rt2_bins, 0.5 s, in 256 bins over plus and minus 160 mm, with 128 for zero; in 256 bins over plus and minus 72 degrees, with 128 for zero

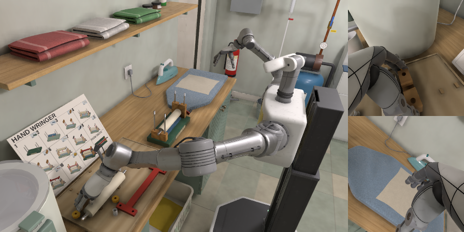R 412 -533 1106, 0 0 -100, 100 0 0, 104, tips 9 -10 133, 25 112 135, 7 113 135, -11 113 131. L 708 582 916, 40 -11 -91, -8 -99 8, 81, tips 11 -3 134, 25 -100 136, 7 -100 135, -11 -43 67. Base. Camera 164 1111 1747, 28 -79 -54, -93 -35 3

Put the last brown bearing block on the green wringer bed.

0 128 128 128 128 128 128 0 128 128 128 128 128 128 128 128 128 128 128 128 121 96 185 128 128 111 93 127 128 128 128 128 128 128 127 128 128 127 124 128 128 128
